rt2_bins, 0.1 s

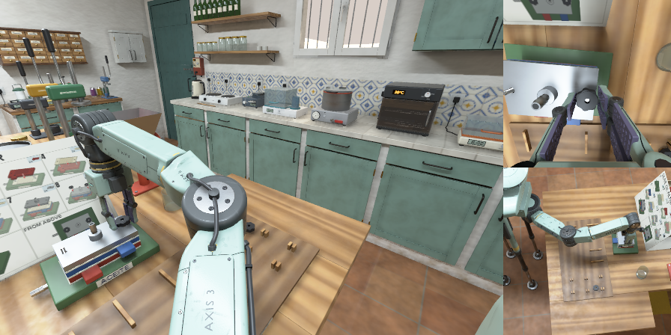R 835 -115 982, 0 0 -100, 23 -97 0, 36. Base. Camera 227 -58 1368, 70 -57 -43, -63 -77 0

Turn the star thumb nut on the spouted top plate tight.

0 128 128 128 128 128 88 191 128 128 128
